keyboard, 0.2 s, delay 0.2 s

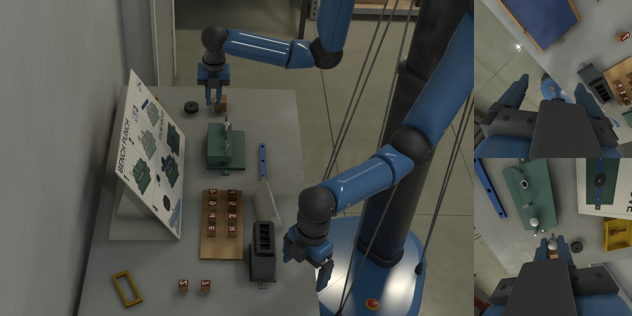R -25 1284 1587, 0 100 1, -100 0 0, 20. L 200 1232 919, 0 100 0, -66 0 75, 94. Base. Camera 1430, 3 69 72, 100 -4 0

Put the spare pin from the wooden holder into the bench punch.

R> d15 f3 s38 x20
